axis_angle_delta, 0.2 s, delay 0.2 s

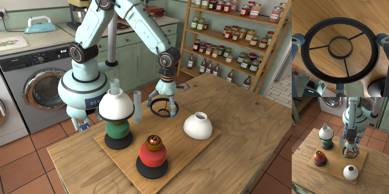R 460 164 88, 0 2 -100, 25 -97 -2, 136, tips 0 -76 147, 66 37 147, -66 37 147. Base. Camera 931 -365 633, -62 53 -58, 63 77 4

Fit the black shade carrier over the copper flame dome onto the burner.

position: 0.0 -0.1 0.7; rotation: -0.32 0.95 -0.05 0.1; gripper: 12.1; thumb: 0.0 0.7 0.2; index: -1.2 -0.6 0.3; middle: 1.1 -0.5 0.2
